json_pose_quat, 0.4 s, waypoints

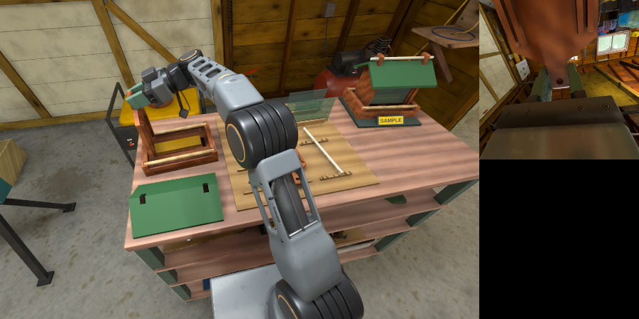R 592 324 1092, -7 94 -33, -100 -8 0, 30. Base. Head -12 48. Camera 17 150 1427, 65 -14 -74, -21 -98 0
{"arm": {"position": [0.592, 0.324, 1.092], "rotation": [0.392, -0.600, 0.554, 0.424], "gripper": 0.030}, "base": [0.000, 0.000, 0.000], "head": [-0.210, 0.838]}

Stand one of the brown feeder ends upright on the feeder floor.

{"arm": {"position": [0.591, 0.323, 1.088], "rotation": [0.392, -0.600, 0.553, 0.424], "gripper": 0.001}}
